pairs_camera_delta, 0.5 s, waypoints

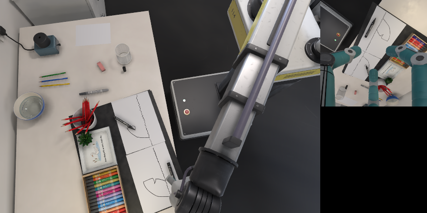R 70 264 633, -1 29 96, -95 30 -10, 50, tips 0 -33 147, 28 16 146, -29 16 146. Camera 1804, 1 -29 -96

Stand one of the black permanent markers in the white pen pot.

position x=-2 y=+35 z=+118 grip=+1 thumb thumb_x=+0 thumb_y=+0 thumb_z=+0 index index_x=+0 index_y=+0 index_z=+0 middle middle_x=+0 middle_y=+0 middle_z=+0
